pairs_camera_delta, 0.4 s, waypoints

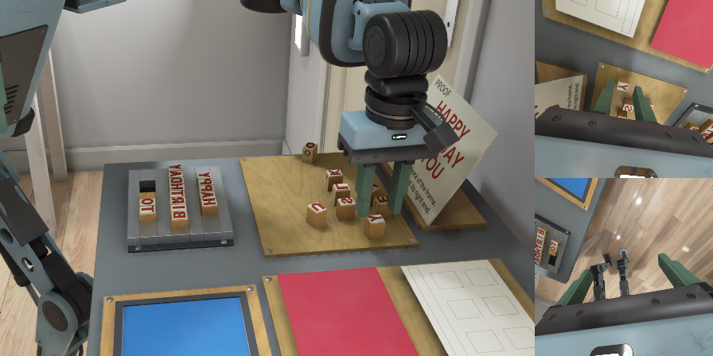R -311 -36 632, -4 86 50, -59 39 -71, 110. L 139 32 828, -5 86 51, -97 9 -23, 32. Base. Camera 493, 4 -86 -51

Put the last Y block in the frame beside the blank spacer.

R: position x=+0 y=+0 z=+0 | L: position x=+1 y=+24 z=+13 rotation rx=-0.1 ry=+0.2 rz=-0.3 | base forward=+0 left=+0 turn_left=+0.0
